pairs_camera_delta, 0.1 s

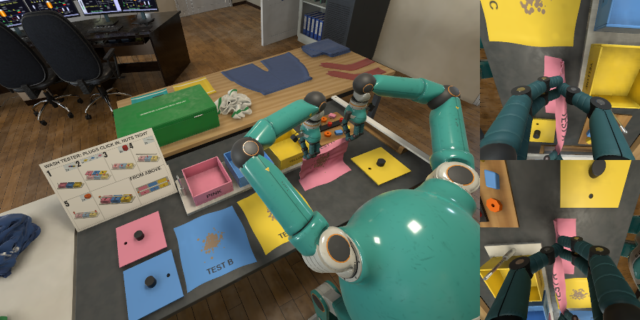R 450 -98 1004, 9 71 70, 42 61 -67, 0, tips 0 -3 142, 12 5 144, -12 5 144. L 263 -23 953, 9 70 71, -42 -62 66, 0, tips 0 5 142, 12 -4 144, -12 -6 144. Base. Camera 850, -9 -70 -71

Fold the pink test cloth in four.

R: position x=-3 y=+2 z=+17 rotation rx=+0.1 ry=+0.0 rz=+0.1 thumb thumb_x=+0 thumb_y=+26 thumb_z=-19 index index_x=+0 index_y=-22 index_z=-13 middle middle_x=+0 middle_y=-22 middle_z=-13 | L: position x=-4 y=+1 z=+17 rotation rx=+0.2 ry=+0.0 rz=+0.0 thumb thumb_x=+0 thumb_y=-28 thumb_z=-20 index index_x=+0 index_y=+22 index_z=-13 middle middle_x=+0 middle_y=+24 middle_z=-13
